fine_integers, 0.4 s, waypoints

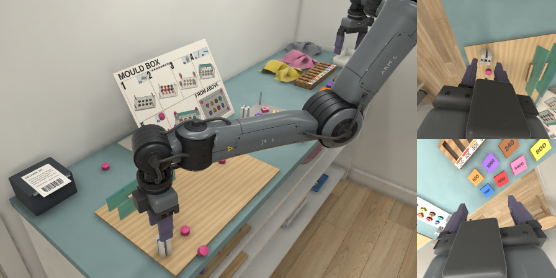R 619 -169 197, 0 0 -100, 0 -100 0, 94. L 100 755 93, 0 0 -100, 98 18 0, 41. Base. Camera -388 844 655, 76 -31 -57, -37 -93 1
61886,-16896,19745,-31416,0,0,9400,10050,75511,9265,20067,24133,37,4052,0,0,0

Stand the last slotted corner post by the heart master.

61889,-16901,19722,-31416,-1,0,9400,9964,75520,4708,20115,24194,-21,4052,-5,7,-1
